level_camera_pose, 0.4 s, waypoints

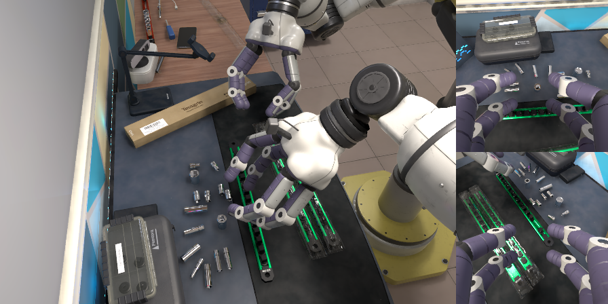R 67 635 723, -25 76 -60, -92 0 39, 60, tips 29 -43 235, 29 42 235, -29 43 235, -29 -43 234. L 22 628 427, -67 74 -7, -10 0 100, 60, tips 29 43 234, 29 -43 235, -29 -42 235, -29 42 234. Camera 784, -2 75 66, 100 2 0
R517659431475576440408500539060t500500500i500500500m500500500r500500500 L505657357433574493490500600060t500500500i500500500m500500500r500500500

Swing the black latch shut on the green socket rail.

done
